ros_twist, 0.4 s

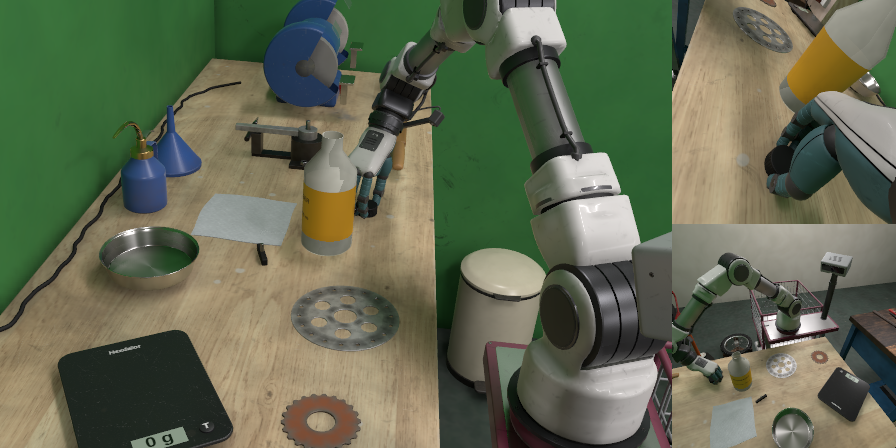R 567 -578 16, 0 0 -100, 47 88 0, 33, tips 15 23 124, 21 70 125, 4 72 125, -12 65 122. Camera 541 660 666, 6 -87 -49, -99 -10 6

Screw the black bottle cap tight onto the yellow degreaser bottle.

twist: {linear: {x: 0.011, y: 0.026, z: 0.143}, angular: {x: 0.00, y: 0.00, z: 0.23}}
gripper: {position: 0.018}
thumb: {thumb_x: 0.000, thumb_y: 0.000, thumb_z: 0.000}
index: {index_x: 0.000, index_y: 0.000, index_z: 0.000}
middle: {middle_x: 0.000, middle_y: 0.000, middle_z: 0.000}
ring: {ring_x: 0.000, ring_y: 0.000, ring_z: 0.000}
